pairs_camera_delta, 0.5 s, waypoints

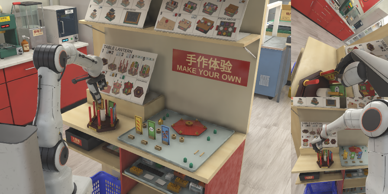R -263 16 1743, 25 85 47, -36 -37 86, 0, tips 21 57 176, 34 78 178, 9 78 178, -14 60 79, -31 60 73. Base. Camera 831, 0 -92 -39

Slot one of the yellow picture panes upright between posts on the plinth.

position x=-1 y=+4 z=+6 rotation rx=-1.9 ry=+0.4 rz=-0.8 thumb thumb_x=+1 thumb_y=+10 thumb_z=-3 index index_x=-1 index_y=-4 index_z=-1 middle middle_x=+0 middle_y=-5 middle_z=-2 ring ring_x=+0 ring_y=+0 ring_z=+0 little little_x=+1 little_y=+0 little_z=+0 | base forward=+0 left=+0 turn_left=+0.0
